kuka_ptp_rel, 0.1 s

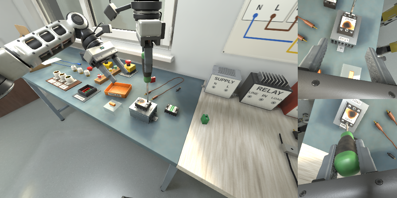R joints 131 -3 -116 66 -41 86 131, 445 50 249, 0 0 -100, 96 29 0, 29. L joints 87 43 -71 72 124 -96 -74, 489 167 183, -23 -63 -74, -94 34 0, 64. Torso joints 379. Base. Head 6 42. Camera 123 9 398, 74 8 -67, 11 -99 0

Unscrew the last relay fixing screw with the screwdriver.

R: PTP_REL {A1 0.45, A2 -0.27, A3 -1.14, A4 0.35, A5 0.98, A6 -0.83, A7 -0.41}
R: GRIP(18.9)
L: PTP_REL {A1 0.06, A2 -0.01, A3 0.02, A4 -0.02, A5 0.03, A6 -0.06, A7 0.04}
